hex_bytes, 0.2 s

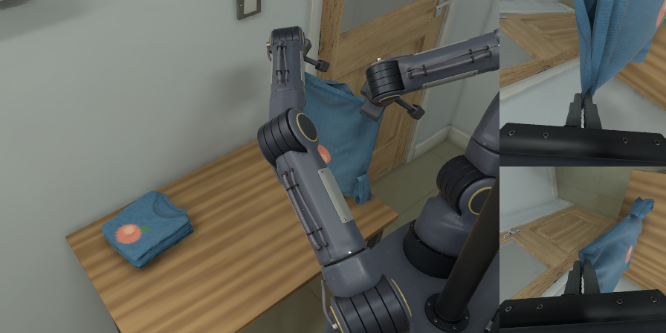R 303 696 945, 19 73 65, -52 64 -56, 3. L 111 698 1123, 16 72 67, -52 64 -56, 4. Base. Camera 1105, -2 69 72, 100 2 0

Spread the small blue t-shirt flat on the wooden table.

81A8F2867801845800F6B8278EA85F8008337F7F76800800800
